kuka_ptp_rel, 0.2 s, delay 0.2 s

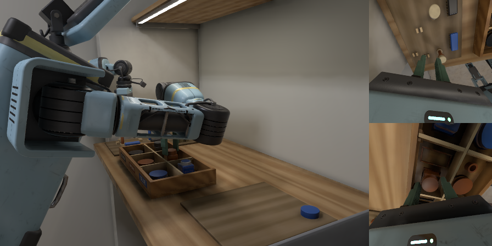R joints 108 15 -76 98 79 -102 155, 475 -19 65, 0 0 -100, -97 -26 0, 50. L joints 139 63 -99 105 -80 95 2, 491 353 154, 0 0 -100, -64 -77 0, 24. Torso joints 351. Base. Camera -84 -843 358, 59 78 -19, 79 -61 -4

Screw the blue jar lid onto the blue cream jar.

R: PTP_REL {A1 0.66, A2 -0.11, A3 0.56, A4 0.05, A5 0.71, A6 -0.68, A7 0.19}
R: GRIP(47.6)
